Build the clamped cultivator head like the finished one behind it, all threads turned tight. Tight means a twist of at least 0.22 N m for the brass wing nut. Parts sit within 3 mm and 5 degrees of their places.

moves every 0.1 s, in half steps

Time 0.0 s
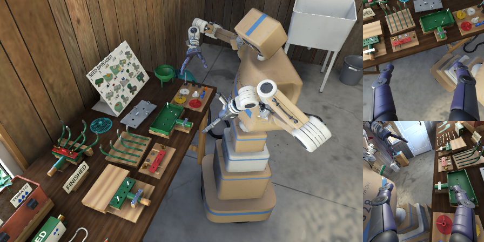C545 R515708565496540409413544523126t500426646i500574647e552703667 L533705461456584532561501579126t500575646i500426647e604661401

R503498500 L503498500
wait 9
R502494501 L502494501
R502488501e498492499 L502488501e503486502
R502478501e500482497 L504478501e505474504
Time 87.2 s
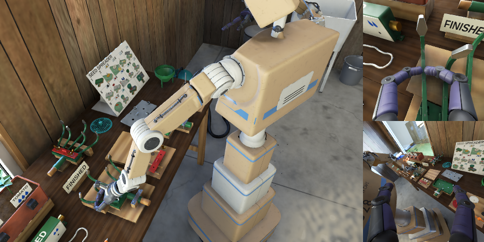C545 R559647561423540450469544584126t500426646i500574647e662644589 L402768402427569501501499600002t500509630i500491631e469665405

L504498501
hold
hold
L503498500t500487491i500521485
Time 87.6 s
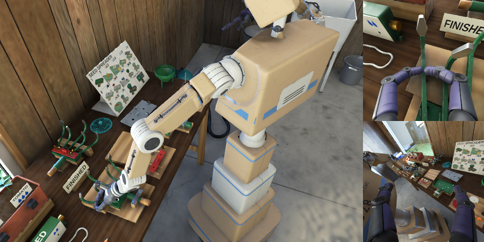C545 R559647561423540450469544584126t500426646i500574647e662644589 L402769402427569501501499600002t500509630i500491631e469666406

Lt500495497i500508496
Lt500501500i500499500
Lt500503500i500497500
L503496500
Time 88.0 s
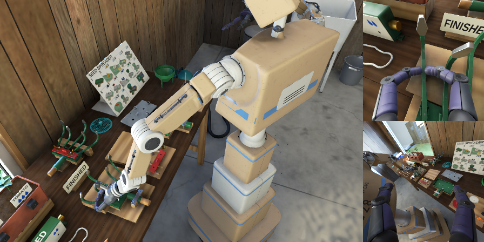C545 R559647561423540450469544584126t500426646i500574647e662644589 L403769402427569501501499600005t500511630i500490631e469666406

hold
hold
hold
L513470499t500503500i500497500
L523440499
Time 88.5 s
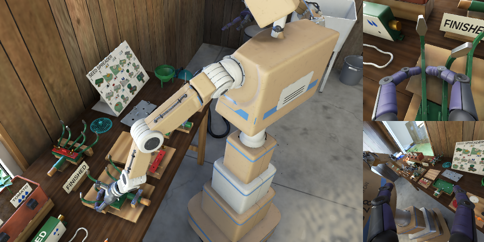C545 R559648561423540450469544584126t500426646i500574647e662644589 L403767402427569502501499600009t500513630i500488631e468663405

L530414497
L534402495502498501500
L523400479502488501500
L506412458502476501500
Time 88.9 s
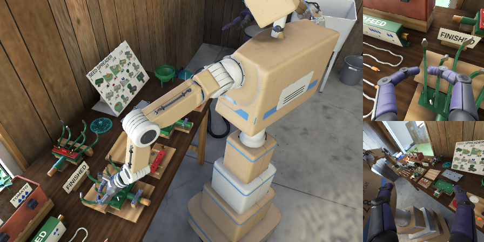C545 R559647560423540450468544584126t500426646i500574647e662644589 L409749400427568499498499600013t500515630i500485631e467644395

L499442427499458502500
L502474402499440502500
L513494391500430500500
L523496393500430500500
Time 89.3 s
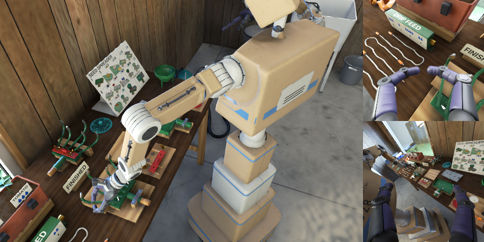C545 R559648561423540450469544584126t500426646i500574647e662644589 L409742382432568473461499592013t500515630i500485631e468637392

L539496395499426502500
L550496400497424500500
L564496413497426500500
L574496425497426500500
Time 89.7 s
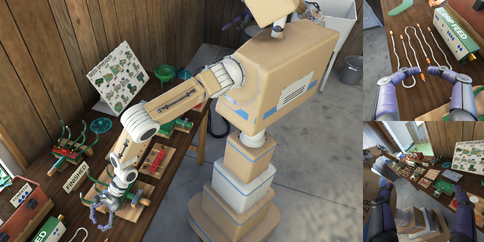C545 R559647561423540450469544584126t500426646i500574647e662644589 L419742361454568443421499562013t500515630i500485631e467639394

L588496438497426500500
L594496449497426500500
L601496463497424500500
L608498477498424499500
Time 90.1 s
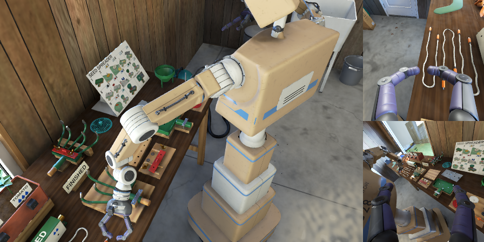C545 R559647561423540450469544584126t500426646i500574647e662644589 L438742350488567427401498514013t500515630i500485631e466643397

L611498494497426498500
L616498508497426498500
L611498524498428499500
L610498536498430499500
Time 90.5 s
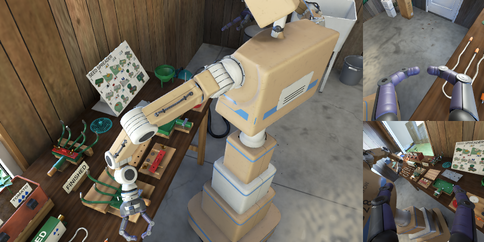C545 R559647561423540450469544584126t500426646i500574647e662644589 L461742351525566430406499465013t500515630i500485631e465647399

L606498548500432497500e497504508
L600498556501434498500
L595498567501434498500
L590498573500436497500
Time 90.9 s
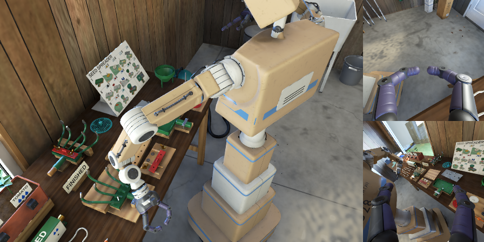C545 R559647561423540450469544584126t500426646i500574647e662645589 L482742363554566448432499427013t500515630i500485631e465646399

L583498580500436497500
L578498587501436498500
L571498593501436498500
L564498596501438498500
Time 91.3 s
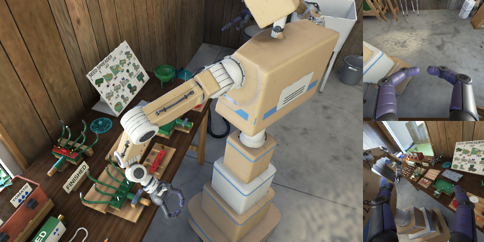C545 R559647561423540450468544584126t500426646i500574647e662645589 L498742380571566475469499405013t500515630i500485631e466644396

L556498600501438498500
L549498603503438500500
L541498607503438500500
L534498609503436500500
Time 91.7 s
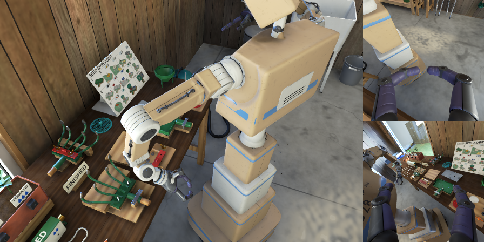C545 R559647561423540450468544584126t500426646i500574647e662645589 L508742402575565507511499401013t500515630i500485631e467640394

L526498610503434500500
L518496612503432500500
L508496612503430500500
L499498610503430500500
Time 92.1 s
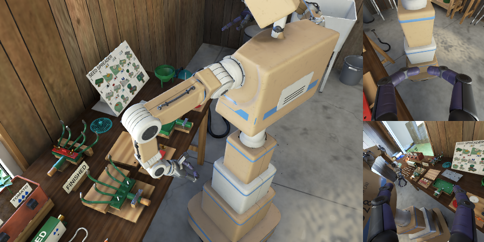C545 R559647561423540450468544584126t500426646i500574647e662645589 L511742426564565540554499416013t500515630i500485631e469637392

L491498605503428500500
L485496595503430500500
L479496576502438501500
L480496557502450501500
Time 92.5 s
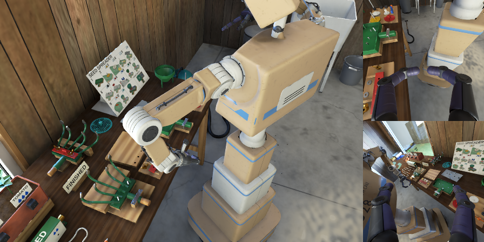C545 R559647561423540450468544584126t500426646i500574647e662645589 L507742446540564565586499449013t500515630i500485631e469641392

L488496533502468501500
L496498512502486501500
hold
hold
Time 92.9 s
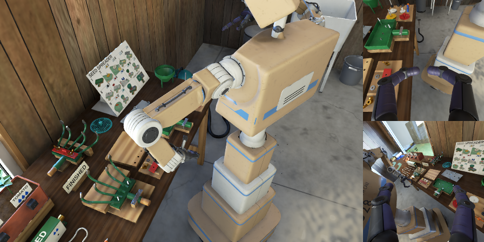C545 R559647561423540450468544584126t500426646i500574647e662645589 L505742451530564571592499461013t500515630i500485631e469643392

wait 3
L503498500
hold
hold
B502503500
B509511500
